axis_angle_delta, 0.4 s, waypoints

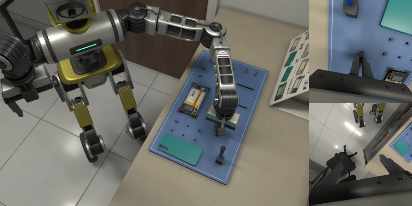R 359 -183 381, 0 0 -100, 0 100 0, 110. L 496 365 35, 0 0 -100, -77 -64 0, 10. Base. Camera 910 -45 1059, -52 19 -83, 40 92 -4

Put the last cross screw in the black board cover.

right position: 0.0 0.0 0.0
left position: 0.0 0.0 -0.2; rotation: -0.18 0.63 0.75 0.1; gripper: 0.0
base: 0.0 0.0 -0.1
